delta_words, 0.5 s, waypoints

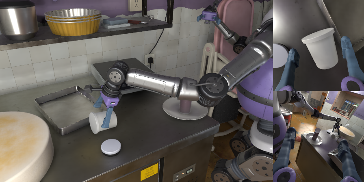R 413 231 1306, -28 7 -96, -96 -11 27, 100. L -143 496 736, -37 92 12, -39 -27 88, 100. Camera 581, 0 47 88, 100 0 0

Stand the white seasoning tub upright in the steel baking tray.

R right 0 L left 6 down 31 away 11 tipaway 11 cw 1 tipright 10
